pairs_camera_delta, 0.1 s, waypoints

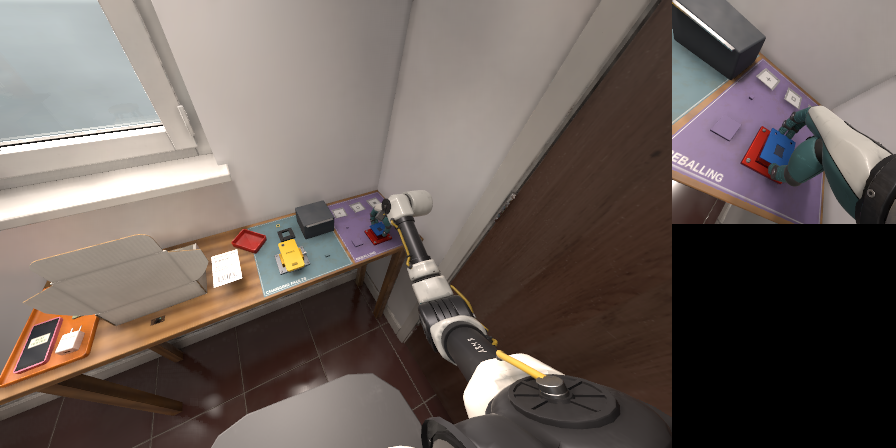R 163 13 835, -3 69 72, -42 -66 62, 49, tips 15 15 124, 23 78 125, 7 79 125, -10 43 56, -22 42 51. Base. Camera 647, 2 -70 -71

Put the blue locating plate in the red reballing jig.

position x=+0 y=+3 z=+3 rotation rx=+0.4 ry=+1.0 rz=+1.1 grip=-14 thumb thumb_x=+1 thumb_y=+18 thumb_z=-3 index index_x=-1 index_y=-10 index_z=-1 middle middle_x=+0 middle_y=-9 middle_z=-2 ring ring_x=+0 ring_y=+0 ring_z=+0 little little_x=+1 little_y=-1 little_z=+1 | base forward=+0 left=+0 turn_left=+0.0
